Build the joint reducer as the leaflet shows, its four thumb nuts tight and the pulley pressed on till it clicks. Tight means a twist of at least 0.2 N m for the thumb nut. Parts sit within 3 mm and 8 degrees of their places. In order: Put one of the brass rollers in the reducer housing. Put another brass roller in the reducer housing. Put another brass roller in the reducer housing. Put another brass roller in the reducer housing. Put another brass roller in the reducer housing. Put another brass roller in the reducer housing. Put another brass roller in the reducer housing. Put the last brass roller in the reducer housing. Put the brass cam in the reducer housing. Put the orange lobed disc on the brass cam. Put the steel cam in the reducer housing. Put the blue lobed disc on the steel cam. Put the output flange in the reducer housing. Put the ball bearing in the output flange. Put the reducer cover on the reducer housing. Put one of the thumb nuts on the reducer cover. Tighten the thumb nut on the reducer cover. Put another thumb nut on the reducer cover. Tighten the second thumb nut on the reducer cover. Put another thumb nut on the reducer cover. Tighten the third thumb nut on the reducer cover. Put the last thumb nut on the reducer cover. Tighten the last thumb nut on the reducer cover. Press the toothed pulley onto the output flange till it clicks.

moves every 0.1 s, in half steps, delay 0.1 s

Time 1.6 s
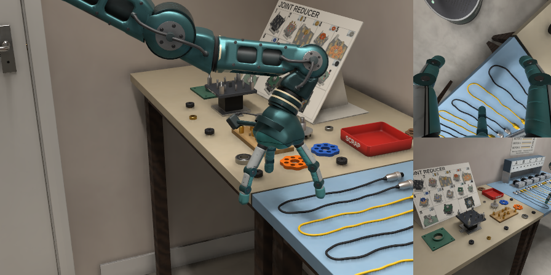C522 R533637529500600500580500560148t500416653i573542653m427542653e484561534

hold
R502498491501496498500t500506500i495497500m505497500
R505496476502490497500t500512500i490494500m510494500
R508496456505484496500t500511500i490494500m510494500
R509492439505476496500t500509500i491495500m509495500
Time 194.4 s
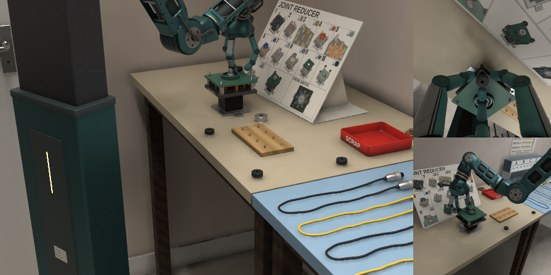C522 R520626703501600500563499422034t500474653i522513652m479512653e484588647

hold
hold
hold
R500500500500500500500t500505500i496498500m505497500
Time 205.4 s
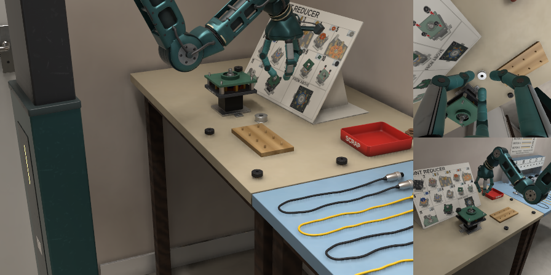C522 R550618656501600500424501435035t500474652i522513652m478513653e483592621

B492501419
B492501417
B492501417
B492501418
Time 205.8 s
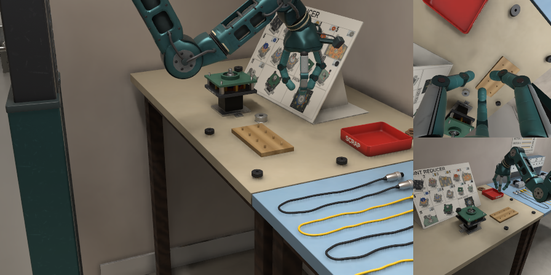C522 R557618628501600500412501453035t500474652i522513653m478513653e484592607

B492501420
B492501421
B492501424
B493501427
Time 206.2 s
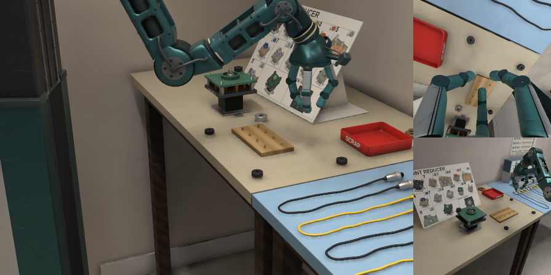C522 R556618592501600500402501479035t500474652i522513653m478513653e481592593

B493501431
B494501436
B494501441
B495500446
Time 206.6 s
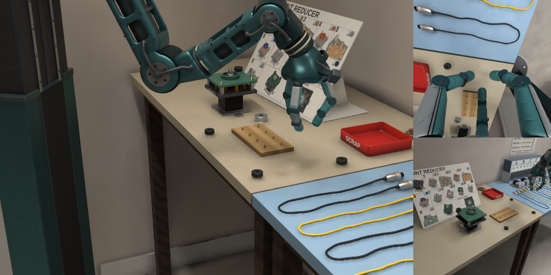C522 R549618565501600500400501500035t500474652i522513653m478513653e476592582

R500500503 B495500452
B496500459
B497500466
B498500473
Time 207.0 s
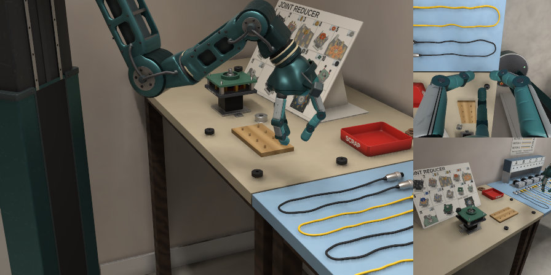C522 R541618548501600500401501515035t500474652i522513653m478513653e471592575

B498500480
R502500501 B499500487
hold
hold
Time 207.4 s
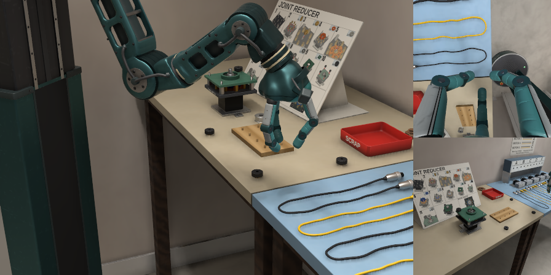C522 R537618540501600500402501522035t500474652i522513653m478513653e468592573

hold
R494504518500494500500t500499500i501500500m499500500
R484510541500488500500
R476516562500480500500
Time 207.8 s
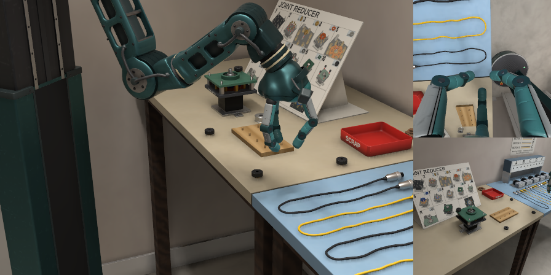C522 R536619542501600500402501520035t500474652i522513653m478513653e468593573

R469518577500474500500
R466520587500472500500
R466522595500470500500
R466524595502470501500
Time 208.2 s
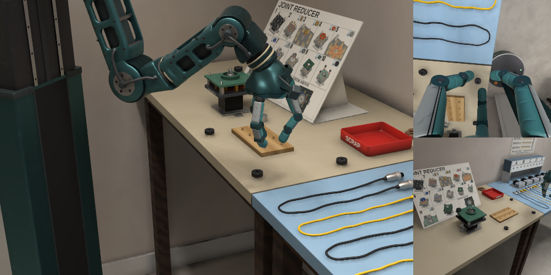C522 R530622558501600499400501502036t500474652i523513653m477513653e458597581

R463524595502470501500
R463524595502470501500
R465524596502468501500
R465524596502468501500
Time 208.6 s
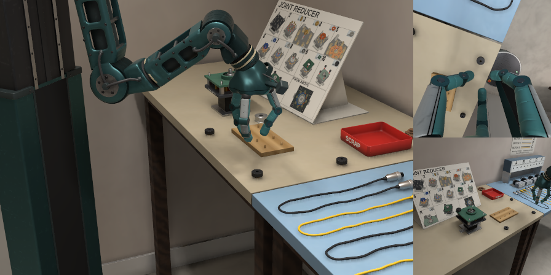C522 R522628579500600499402500479036t500474652i523513653m477513653e446599588

R465524596502470501500
R465524596503470500500
R465522596503468500500
R463522595500468500500
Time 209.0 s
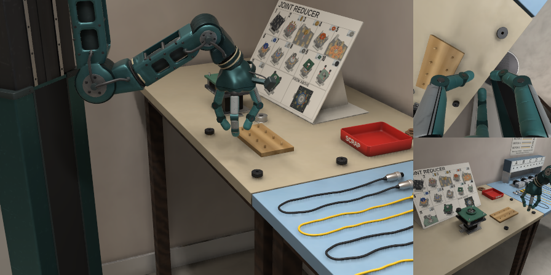C522 R515632598500600499409500459036t500474652i523513653m477513653e437600589

R465524596500470500500
R465524596503470500500
R466524595504470501500
R468522589503472502500
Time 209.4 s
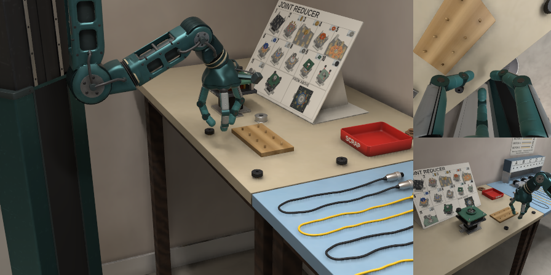C522 R506638621501600499423500436036t500474652i523513653m477513653e433599587

R472518577502476501500
R481514558502482501500
R487510540502488501500
R494504521503494500500
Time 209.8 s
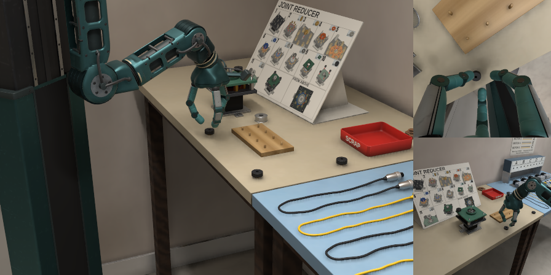C522 R500642637500600499435499424036t500474652i523513653m477513653e436599587

R498500506
R500500500
hold
R500502500
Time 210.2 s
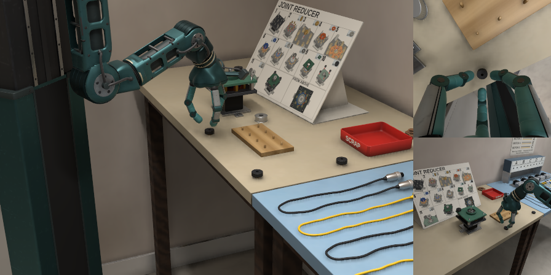C522 R499643641500600500438500421036t500474652i523513653m477513653e437600588

R500514500
R497526500
R498526499
R498522499
